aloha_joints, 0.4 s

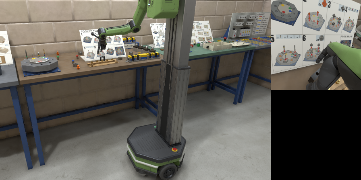R joints -2 37 86 -93 128, 369 -521 960, 23 -12 -96, -56 -83 -3, 43, tips 15 7 124, 15 86 125, 6 43 74, -10 40 66. Torso joints 928. Base. Camera 826 1432 1472, -35 -84 -41, -93 38 3
[-0.034, 0.641, 1.497, -1.620, 2.227, 0.44, 0.015, 0.007, 0.124, 0.015, 0.086, 0.125, 0.006, 0.043, 0.074, -0.010, 0.040, 0.066, 0.928, 0.000, 0.000, 0.000]

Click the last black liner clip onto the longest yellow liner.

[0.110, 0.598, 1.286, -1.791, 2.496, 0.45, 0.015, 0.006, 0.124, 0.015, 0.086, 0.125, 0.006, 0.043, 0.074, -0.010, 0.041, 0.065, 0.928, 0.000, 0.000, 0.000]
